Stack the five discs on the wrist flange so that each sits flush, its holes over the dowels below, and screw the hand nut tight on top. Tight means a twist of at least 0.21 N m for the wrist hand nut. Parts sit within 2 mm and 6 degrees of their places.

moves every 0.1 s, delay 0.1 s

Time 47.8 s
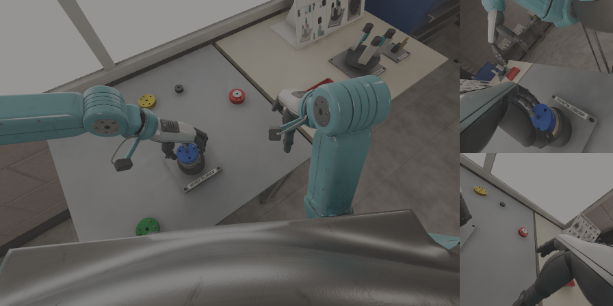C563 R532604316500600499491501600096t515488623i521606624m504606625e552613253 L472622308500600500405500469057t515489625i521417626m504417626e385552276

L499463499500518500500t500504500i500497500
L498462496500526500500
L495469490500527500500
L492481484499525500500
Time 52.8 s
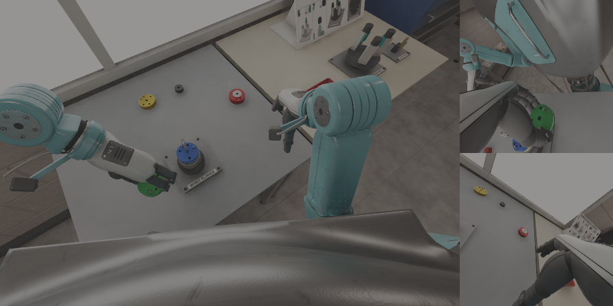C563 R532604316500600499491501600096t515488623i521606624m504606625e552613253 L458606283499600500400499509051t515486624i521421625m504420625e372547258

L512482523500462499500t502474495m501509498e503492505
L513484525500462500500
L514488527500462500500
L515492529500461500500
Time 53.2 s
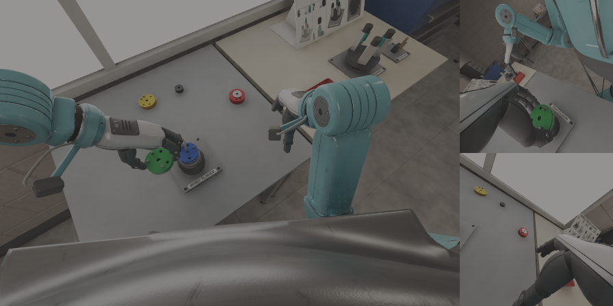C563 R532604316500600499491501600096t515488623i521606624m504606625e552613253 L464599294499600500410499456051t515486624i521421625m504420625e373544260

L515495528500461500500
L515499526501462500500
L514503524501465500500
L510510517501474500500e524513526
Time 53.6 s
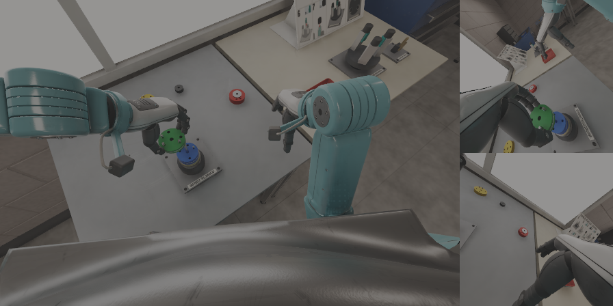C563 R532604316500600499491501600096t515488623i521606624m504606625e552613253 L471598306500600500451500413051t515486624i521421625m504420625e385549277

L505516509500484500500e517511515
L501512503500492500500
L500505501
hold
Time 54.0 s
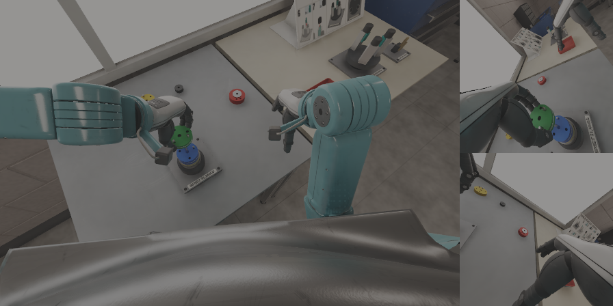C563 R532604316500600499491501600096t515488623i521606624m504606625e552613253 L472602309501600500465500406051t515486624i521421625m504420625e389551281

hold
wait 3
L501501500
L502502500500499500500
L502504500
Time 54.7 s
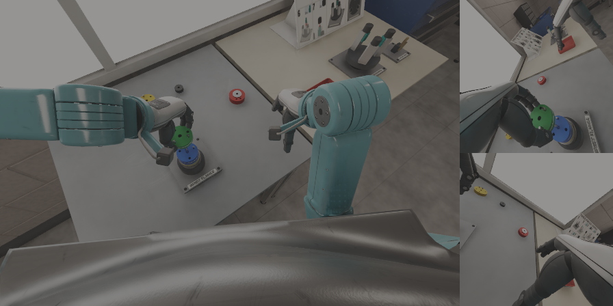C563 R532604316500600499491501600096t515488623i521606624m504606625e552613253 L472603309500600500465500406051t515486624i521421625m504420625e390552281

L501506500
L500510500
L499514500
L499521499
